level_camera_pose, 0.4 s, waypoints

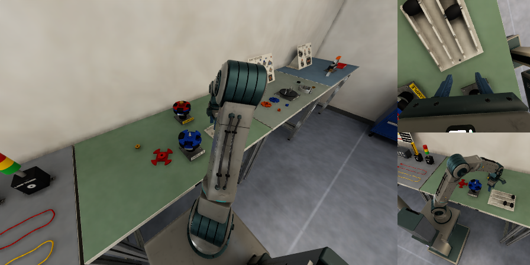R 89 505 606, 0 100 0, 28 0 -96, 54. Base. Camera 634, 0 69 73, 100 0 0
R522626402500600500528500404054 B500500500

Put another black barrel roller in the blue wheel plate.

R558639416500600501557501418054
